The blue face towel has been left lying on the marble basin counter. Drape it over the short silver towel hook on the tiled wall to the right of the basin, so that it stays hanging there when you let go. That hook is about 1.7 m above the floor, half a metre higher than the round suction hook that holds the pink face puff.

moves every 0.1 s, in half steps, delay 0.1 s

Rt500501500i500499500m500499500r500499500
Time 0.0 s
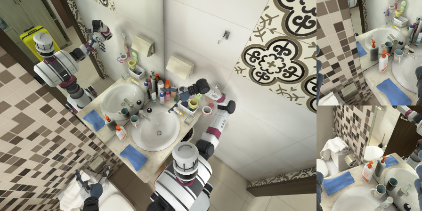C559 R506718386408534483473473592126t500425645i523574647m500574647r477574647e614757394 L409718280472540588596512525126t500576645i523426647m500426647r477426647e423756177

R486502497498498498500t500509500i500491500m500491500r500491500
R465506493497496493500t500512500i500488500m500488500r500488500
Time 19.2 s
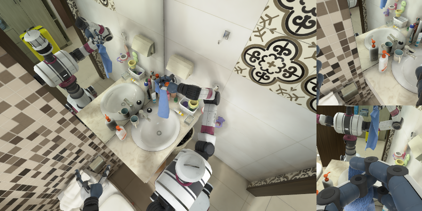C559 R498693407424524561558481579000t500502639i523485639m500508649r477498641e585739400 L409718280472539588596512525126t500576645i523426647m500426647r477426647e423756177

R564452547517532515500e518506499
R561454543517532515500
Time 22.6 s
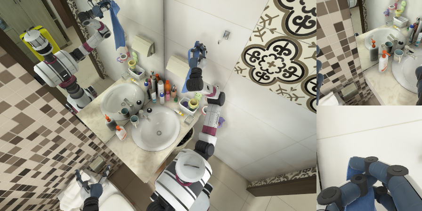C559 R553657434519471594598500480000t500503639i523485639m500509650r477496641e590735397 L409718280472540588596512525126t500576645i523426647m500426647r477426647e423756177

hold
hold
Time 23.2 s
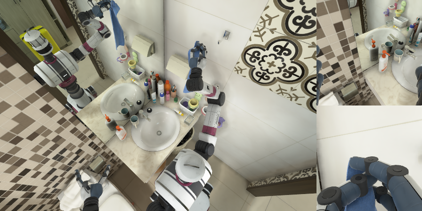C559 R553657434519471594598500480000t500503639i523485639m500509650r477496641e590735397 L409718280472540588596512525126t500576645i523426647m500426647r477426647e423756177

hold
hold
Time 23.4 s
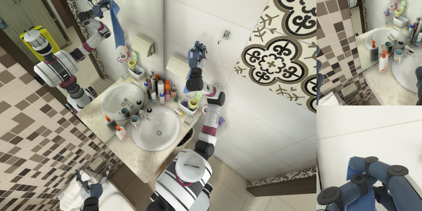C559 R553657434519471594598500480000t500503639i523485639m500509650r477496641e590735397 L409718280472540588596512525126t500576645i523426647m500426647r477426647e423756177

hold
hold
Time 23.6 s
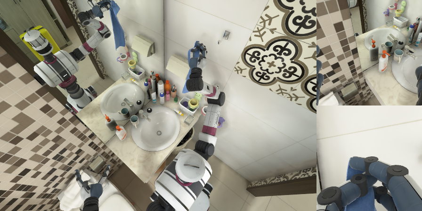C559 R553657434519471594598500480000t500503639i523485639m500509650r477496641e590735397 L409718280472540588596512525126t500576645i523426647m500426647r477426647e423756177

hold
hold
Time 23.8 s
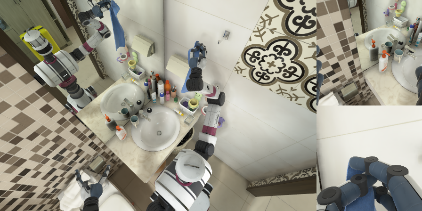C559 R553657434519471594598500480000t500503639i523485639m500509650r477496641e590735397 L409718280472540588596512525126t500576645i523426647m500426647r477426647e423756177

hold
hold
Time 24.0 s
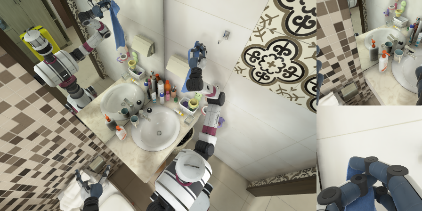C559 R553657434519471594598500480000t500503639i523485639m500509650r477496641e590735397 L409718280472540588596512525126t500576645i523426647m500426647r477426647e423756177

hold
hold
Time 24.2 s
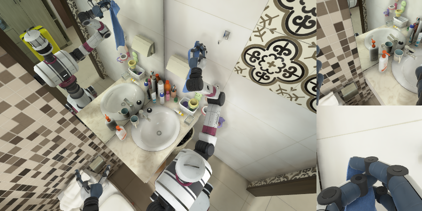C559 R553657434519471594598500480000t500503639i523485639m500509650r477496641e590735397 L409718280472540588596512525126t500576645i523426647m500426647r477426647e423756177

hold
hold
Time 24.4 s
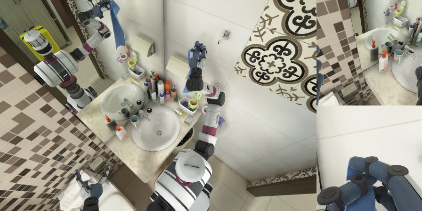C559 R553657434519471594598500480000t500503639i523485639m500509650r477496641e590735397 L409718280472540588596512525126t500576645i523426647m500426647r477426647e423756177

hold
hold
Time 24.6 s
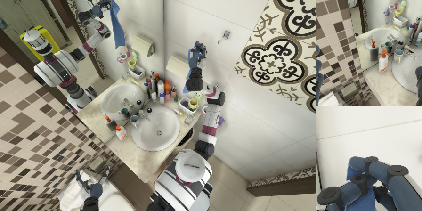C559 R553657434519471594598500480000t500503639i523485639m500509650r477496641e590735397 L409718280472540588596512525126t500576645i523426647m500426647r477426647e423756177

hold
hold
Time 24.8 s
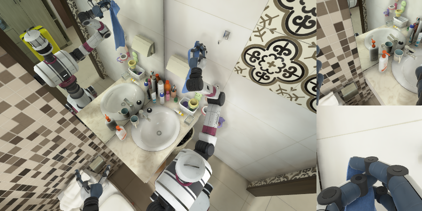C559 R553657434519471594598500480000t500503639i523485639m500509650r477496641e590735397 L409718280472540588596512525126t500576645i523426647m500426647r477426647e423756177

hold
hold
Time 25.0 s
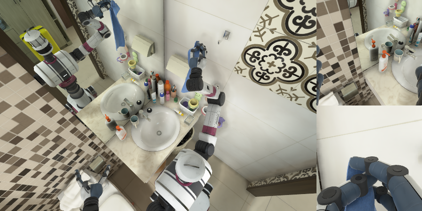C559 R553657434519471594598500480000t500503639i523485639m500509650r477496641e590735397 L409718280472540588596512525126t500576645i523426647m500426647r477426647e423756177

hold
hold
